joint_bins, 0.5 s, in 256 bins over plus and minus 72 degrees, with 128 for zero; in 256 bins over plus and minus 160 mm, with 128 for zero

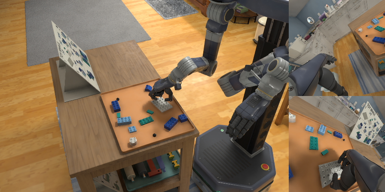R joints -4 11 -20 107 -31 -100 57, 448 -174 30, 0 0 -100, 71 -70 0, 20, tips 17 22 106, 17 71 108, 6 43 74, -10 40 66, -21 39 60. L joints -44 50 65 135 -31 -116 -51, 382 239 180, 0 0 -100, -100 0 0, 96, tips 15 12 123, 21 -106 124, 4 -106 125, -13 -107 122, -28 -104 102. Torso joints 539. Camera 1009 638 920, -38 -65 -65, -84 53 -5

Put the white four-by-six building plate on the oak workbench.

128 123 128 125 128 135 131 54 128 128 128 128 128 128 128 128 128 128 128 128 128 128 128 128 128 128 128 128 128 128 255 128 128 128 128 128 128 128 128 128 128 128 128 128 128 128 128
